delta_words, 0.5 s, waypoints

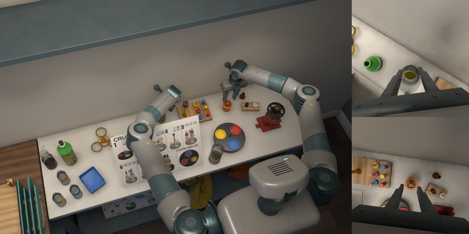R 356 1569 1003, 0 100 0, 95 0 31, 46. L -13 1616 927, -22 97 14, 53 0 85, 55. Base. Camera 1678, 4 87 49, 100 -4 0

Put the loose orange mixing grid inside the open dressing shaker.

R right 3 down 43 away 2 L up 1 close 10 B500500500
